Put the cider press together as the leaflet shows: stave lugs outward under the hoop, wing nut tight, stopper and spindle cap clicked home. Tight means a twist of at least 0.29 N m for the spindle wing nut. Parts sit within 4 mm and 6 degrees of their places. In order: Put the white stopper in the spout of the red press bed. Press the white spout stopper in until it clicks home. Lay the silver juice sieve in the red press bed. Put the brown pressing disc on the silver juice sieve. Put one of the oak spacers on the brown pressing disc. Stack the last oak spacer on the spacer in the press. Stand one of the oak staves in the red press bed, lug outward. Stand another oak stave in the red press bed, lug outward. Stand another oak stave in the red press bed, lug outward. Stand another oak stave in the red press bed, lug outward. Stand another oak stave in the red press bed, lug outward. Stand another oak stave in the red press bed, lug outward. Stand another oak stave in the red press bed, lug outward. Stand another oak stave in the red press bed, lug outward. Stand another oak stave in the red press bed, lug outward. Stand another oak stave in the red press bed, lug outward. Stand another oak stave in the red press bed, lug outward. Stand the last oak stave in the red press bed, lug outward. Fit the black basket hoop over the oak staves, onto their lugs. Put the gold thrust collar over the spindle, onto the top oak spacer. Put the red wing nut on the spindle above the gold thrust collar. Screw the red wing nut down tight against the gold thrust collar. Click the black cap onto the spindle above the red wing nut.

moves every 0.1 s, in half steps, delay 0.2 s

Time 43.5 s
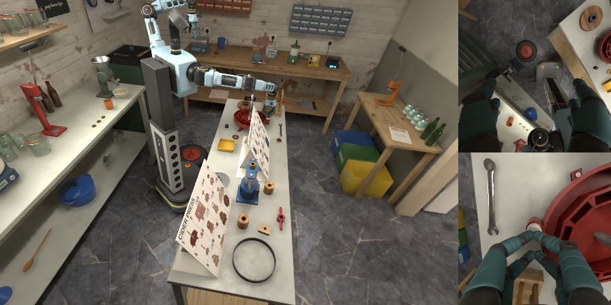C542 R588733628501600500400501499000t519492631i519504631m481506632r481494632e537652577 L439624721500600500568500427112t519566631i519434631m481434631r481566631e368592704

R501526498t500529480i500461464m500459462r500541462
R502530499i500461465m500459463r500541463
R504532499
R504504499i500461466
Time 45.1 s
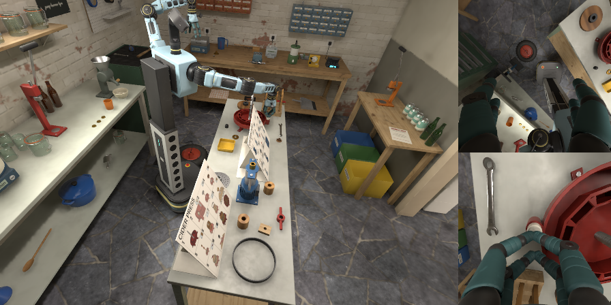C542 R588734628500600500400500499000t519493630i519503630m481505631r481495631e536659575 L439624721500600500568500427112t519566631i519434631m481434631r481566631e368591704

Rm500460464e487548501
Ri500462466e486550507
Rm500460464r500540464e483550510
Re480552513
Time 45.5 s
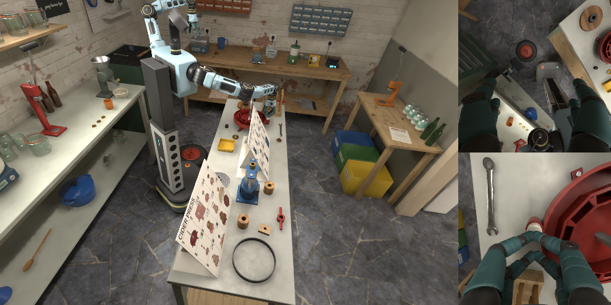C542 R588734628500600500400500499000t519494629i519503629m481505630r481495630e534665575 L439624721500600500568500427112t519566631i519434631m481434631r481566631e368592704

R499500498t499527482i500462467m500460465r500540465e482546514
R497480495t500516491i500474482m500472480r500528480
R494456490t500491500i500505498m500503497r500497497
R482424468t500473502i500530502m500528501r500472501
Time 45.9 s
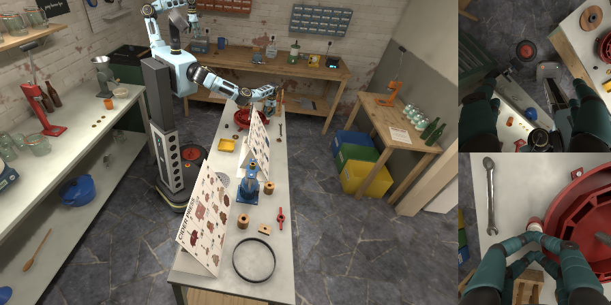C542 R588734628500600500400500499000t519494629i519503629m481505630r481495630e531675576 L439624721500600500568500427112t519566631i519434631m481434631r481566631e368592704

R465404443t500472502i500533502m500531501r500469501
R453390419
R444384407i500513500m500513500r500487500
R441382402
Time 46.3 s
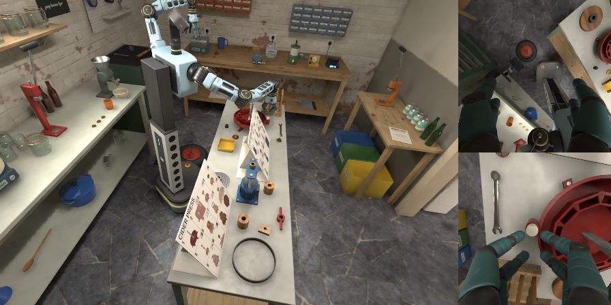C542 R586723623501600500400501499034t519472631i519523631m481523631r481477631e531672569 L439624721500600500568500427112t519566631i519434631m481434631r481566631e368592704

R441384404501496504500
R442386408501486504500m500500501r500500499
R443392417501476504500t500501500m500499500r500501500
R450414437503462505500m500499500
